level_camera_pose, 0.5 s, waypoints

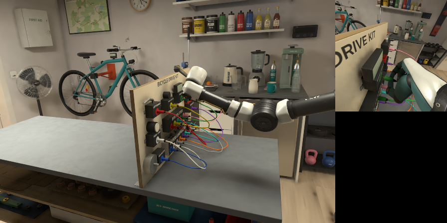R 84 295 1152, -36 86 37, 52 -14 84, 1, tips 17 34 106, 19 55 109, 6 45 63, -10 43 56, -22 42 51. Base. Camera 560, -2 29 96, 100 5 0
R521574538464586537552486584001t500500500i500500500m500500500r500500500l500500500 B500500500

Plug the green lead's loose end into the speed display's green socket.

R522574537464586537551485585000t501505498i502493496m500499501
